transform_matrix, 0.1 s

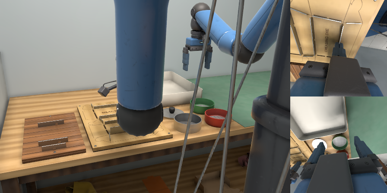R 612 -212 152, 0 0 -100, 0 -100 0, 94. L 410 148 30, 0 0 -100, -100 -3 0, 1. Base. Camera -406 377 446, 88 -31 -35, -33 -94 1
right matrix: 1.000 -0.002 0.000 0.612 -0.002 -1.000 0.001 -0.212 0.000 -0.001 -1.000 0.152; gripper: 0.094
left matrix: 0.027 -1.000 -0.003 0.410 -1.000 -0.027 -0.002 0.148 0.002 0.003 -1.000 0.030; gripper: 0.001
base: 0.000 0.000 0.000

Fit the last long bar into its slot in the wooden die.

left matrix: 0.026 -1.000 -0.002 0.410 -1.000 -0.026 -0.002 0.148 0.002 0.002 -1.000 0.024; gripper: 0.000
